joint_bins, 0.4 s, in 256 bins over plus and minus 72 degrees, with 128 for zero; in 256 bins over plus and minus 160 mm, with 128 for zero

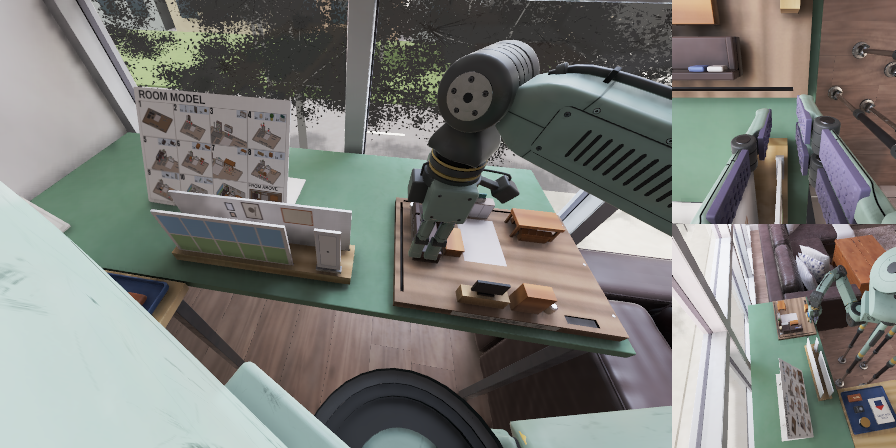R joints 60 112 -61 129 125 -97 -37, 525 70 172, 1 -1 -100, -91 -41 0, 22. Torso joints 565. Base. Head 34 48. Camera 221 44 513, 55 37 -74, 56 -83 0

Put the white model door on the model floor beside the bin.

95 131 131 122 131 125 158 47 127 128 128 128 128 128
